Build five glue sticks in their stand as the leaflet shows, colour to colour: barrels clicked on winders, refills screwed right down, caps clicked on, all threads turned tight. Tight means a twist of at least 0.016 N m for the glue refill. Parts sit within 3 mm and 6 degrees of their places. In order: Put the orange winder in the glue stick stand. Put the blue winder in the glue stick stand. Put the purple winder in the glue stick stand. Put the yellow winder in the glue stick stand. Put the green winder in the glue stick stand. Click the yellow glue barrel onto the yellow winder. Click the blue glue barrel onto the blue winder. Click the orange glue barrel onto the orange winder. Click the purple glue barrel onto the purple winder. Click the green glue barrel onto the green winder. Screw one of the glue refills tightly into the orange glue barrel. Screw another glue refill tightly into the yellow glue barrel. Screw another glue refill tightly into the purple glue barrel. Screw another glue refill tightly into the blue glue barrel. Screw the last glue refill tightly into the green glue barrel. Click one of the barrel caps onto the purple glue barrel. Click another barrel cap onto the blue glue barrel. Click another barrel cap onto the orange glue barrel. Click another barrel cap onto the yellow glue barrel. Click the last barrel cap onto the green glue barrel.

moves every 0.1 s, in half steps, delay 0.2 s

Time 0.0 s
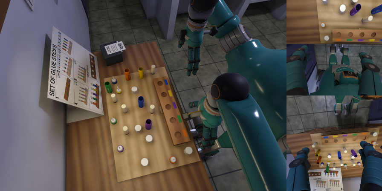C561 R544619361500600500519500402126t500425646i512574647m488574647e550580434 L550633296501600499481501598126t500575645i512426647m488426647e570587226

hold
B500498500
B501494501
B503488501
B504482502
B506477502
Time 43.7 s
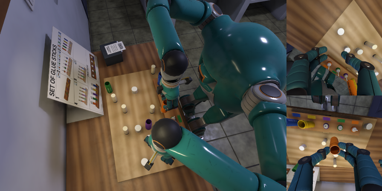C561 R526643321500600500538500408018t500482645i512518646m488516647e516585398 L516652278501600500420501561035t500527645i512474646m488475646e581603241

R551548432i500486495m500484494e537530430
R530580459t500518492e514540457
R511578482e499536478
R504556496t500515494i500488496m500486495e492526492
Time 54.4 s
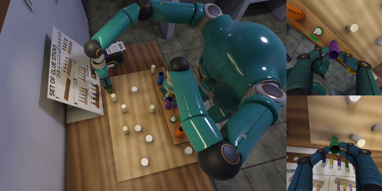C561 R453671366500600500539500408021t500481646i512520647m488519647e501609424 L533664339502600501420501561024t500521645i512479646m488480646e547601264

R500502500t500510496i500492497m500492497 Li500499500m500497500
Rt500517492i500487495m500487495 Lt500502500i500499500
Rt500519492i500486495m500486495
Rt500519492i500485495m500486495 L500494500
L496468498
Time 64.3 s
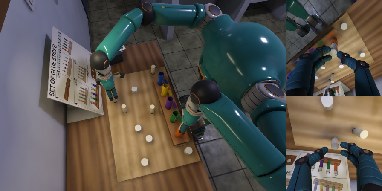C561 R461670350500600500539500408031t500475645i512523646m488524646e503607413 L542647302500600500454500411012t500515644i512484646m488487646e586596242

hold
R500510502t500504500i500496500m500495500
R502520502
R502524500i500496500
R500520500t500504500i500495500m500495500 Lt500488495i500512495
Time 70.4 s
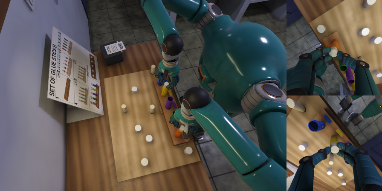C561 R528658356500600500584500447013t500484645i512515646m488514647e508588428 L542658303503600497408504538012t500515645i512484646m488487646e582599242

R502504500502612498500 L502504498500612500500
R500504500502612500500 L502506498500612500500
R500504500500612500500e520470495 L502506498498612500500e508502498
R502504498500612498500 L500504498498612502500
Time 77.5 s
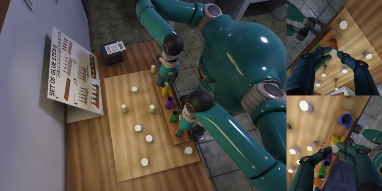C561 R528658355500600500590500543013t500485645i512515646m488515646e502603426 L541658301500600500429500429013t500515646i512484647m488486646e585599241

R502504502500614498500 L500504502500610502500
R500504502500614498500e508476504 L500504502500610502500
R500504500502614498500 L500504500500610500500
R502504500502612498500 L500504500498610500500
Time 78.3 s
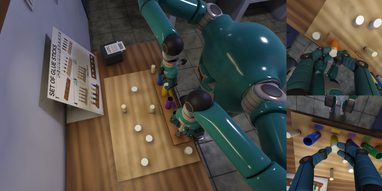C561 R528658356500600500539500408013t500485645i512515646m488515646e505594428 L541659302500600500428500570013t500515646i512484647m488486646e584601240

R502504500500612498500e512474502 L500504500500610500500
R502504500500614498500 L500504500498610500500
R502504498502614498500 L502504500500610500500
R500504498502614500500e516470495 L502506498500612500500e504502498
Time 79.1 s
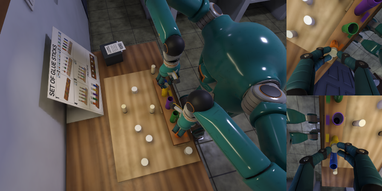C561 R529658356500600500403500475013t500485645i512515646m488515646e511582427 L542659302500600500577500564013t500515646i512484647m488486646e584602240

R500504498502614500500 L500504498498610500500e500500500
R500504500502606500500 L500504498498612500500
R498504500500566500500 L498504498500610500500
L498504500500602500500
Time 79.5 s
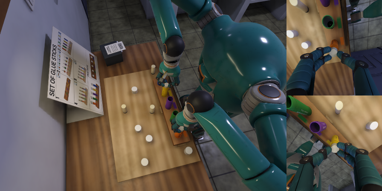C561 R529658355500600500418500557013t500485645i512515646m488515646e516575425 L542659302500600500599500487013t500515646i512484647m488486646e584603240

R500504500 L498504500500564500500
R500504500500500500500
L500504500
L500504500500500500500
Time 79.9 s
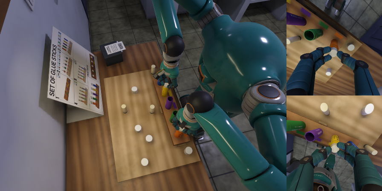C561 R529659355500600500438500578013t500485645i512515646m488515646e518573425 L542659301500600500568500427013t500515646i512484647m488486646e584605239

hold
hold
R500502500t500511496i500492497m500491497 L500502500t500488495i500511496m500508497
R500500500t500504499i500497499m500497499 L500500500t500496499i500504499m500503499
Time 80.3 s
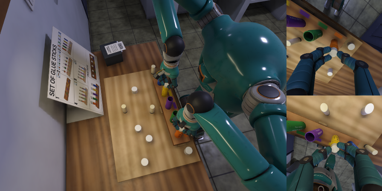C561 R529658355500600500439500579013t500485645i512515646m488515646e518572425 L542659301500600500567500426013t500515646i512484647m488486646e584605239

Rt500499500i500501500m500501500 Lt500501500i500499500m500499500
Rt500498500i500502500m500502500 Lt500502500i500498500m500498500
Rt500497500i500503500m500503500 L500500500t500503500i500497500m500497500
R500502502500492500500t500496500i500504500m500504500 L500500500500492500500t500504500i500496500m500496500
R502500502500454500500t500494500i500506500m500506500 L500500502500452500500t500507499i500494499m500492500
R502498500500416500500m500504500e484522505 L500500502500412500500t500505499i500496499m500494500e502490502
R500500500500398500500i500503500 L500500502500394500500m500496500
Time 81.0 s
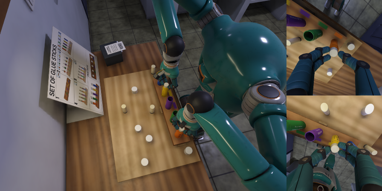C561 R529659356500600500433500574021t500481645i512519646m488519647e517574425 L542659301500600500572500431021t500520646i512480647m488482646e584605239

R500500502498394500500 L500498502502388500500
R498500502498394500500e480528509 L500500502502388500500
R498500502498394502500 L500500500500388500500
R500500500498394502500 L500500500500388500500
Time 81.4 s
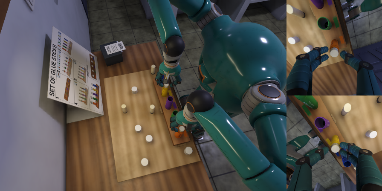C561 R529658356500600500402500517028t500477645i512522646m488522647e513579427 L542659302500600500600500493029t500524645i512477646m488478646e584603240

R500500502500394500500e486526503 L500500502502390500500e500492502
R498500502500394500500 L498500502502390500500i500501500
R498500500500394502500 L498500500502388500500
R498500500500396502500e488526500 L498500500502390498500
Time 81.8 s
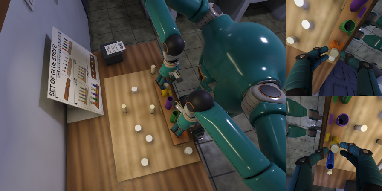C561 R529658356500600500426500433029t500477645i512522646m488522647e509586428 L542659302500600500564500577029t500524645i512477646m488478646e584602240

R500500500500394500500 L498500500500388498500e500490502
R498500500500394500500 L500500500500388500500
R498500500498402500500 L498500500500396500500
R500502500498440500500e496512500 L500502500500436500500
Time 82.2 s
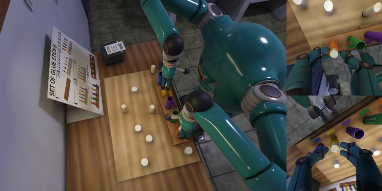C561 R529658356500600500486500401029t500477645i512522646m488522647e507591428 L542659302501600500496500600029t500524645i512478646m488478646e584601240

R500500500500478500500 L500500500
hold
hold
R498502500500504500500t500504500i500496500m500496500 L502500502500504500500t500497500i500503500m500504500
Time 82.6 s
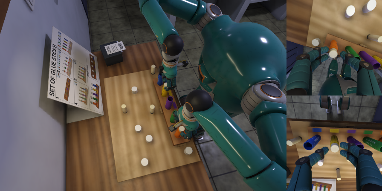C561 R528658356500600500533500406029t500477645i512522646m488522647e505594428 L542659302500600500449500586029t500524645i512478646m488478646e584601241

R498502500500506500500m500495500 L504500504500506500500t500496500i500504500m500505500
Rt500504500i500496500m500495500 Li500504500
Rt500504500i500496500m500495500 Lt500496500i500504500m500505500
Rt500504500i500496500m500495500 Lt500496500i500504500m500505500
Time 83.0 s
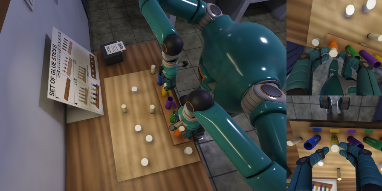C561 R528658356500600500531500405024t500479645i512520646m488520647e505594428 L542659302500600500451500587025t500522645i512480646m488480647e584601241

R500500500500508500500t500504500i500496500m500495500 L500500500500508500500i500504500m500505500
R500500500500546500500t500499500i500496500m500495500 L500502500500546500500t500496500i500504500m500505500
R502502500502586500500t500503499i500498499m500497499 L500502500500586500500t500499500i500501500m500501500
R502502500502602500500t500509496i500495498m500494497e512474500 L502504500500604500500t500494498i500504498m500504498e500500500
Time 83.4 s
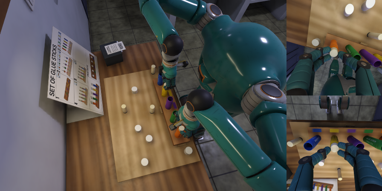C561 R528658356500600500523500403016t500482646i512516647m488515647e506593428 L542659303500600500458500591016t500518645i512484647m488485647e584601240

R502504500500606500500t500516494i500492497m500491496 L502504500498608500500t500489495i500508496m500508496
R502504500500608498500t500516494i500490497m500490496e514472497 L502504500498610500500t500485494i500511496m500511496
R502502500500608498500i500490496 L500504500500610500500t500486494m500510496
R500504498500608500500i500489496m500489496 L500504498500610500500m500511496
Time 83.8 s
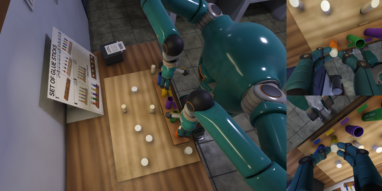C561 R528659356500600500458500409014t500484645i512515646m488514646e508589428 L542659303500600500524500597014t500517645i512485646m488486646e584601240

R500504498502608500500e514474495 L502504498500608500500
R502504498502606498500 L500504498500608500500
R500506498500606498500e518472493 L500504498500610500500e502502498
R500506498500608500500 L500506498500610500500
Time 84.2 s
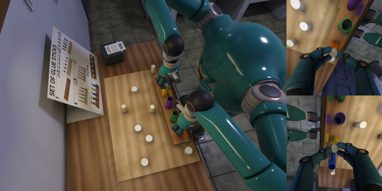C561 R529659356500600500405500469013t500485645i512515646m488514646e511583427 L543660302500600500588500548013t500516644i512485646m488486646e584603240

R500506500502608500500 L500506498498608500500
R500506498502608498500e520474491 L498506498498608500500
R498506498500600498500 L498506498500602500500e502500500
R500506500500562500500 L500506498500564500500
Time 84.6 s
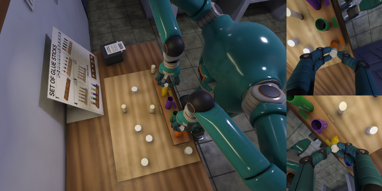C561 R529659356499600500412499547013t500485645i512515646m488514646e515577426 L543660302500600500595500468013t500516644i512485646m488486646e584604240

R500506500502522500500 L500506500500524500500
hold
hold
R500502502t500510496i500492497m500492497 L500502498t500491496i500508497m500508497
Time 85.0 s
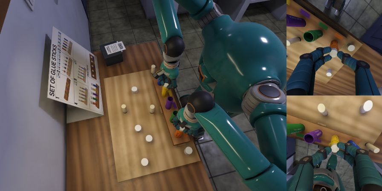C561 R528659355499600500444500583013t500485645i512515646m488514646e518572424 L543660302500600500568500427013t500516644i512485646m488487646e585604240

R500498502t500503499i500497499m500497499 L500498498t500497499i500503499m500503499
Rt500499500i500501500m500501500 L500498500t500501500i500499500m500499500
Rt500498500i500502500m500502500 Lt500502500i500498500m500498500
Rt500497500i500503500m500503500 Lt500503500i500496500m500497500
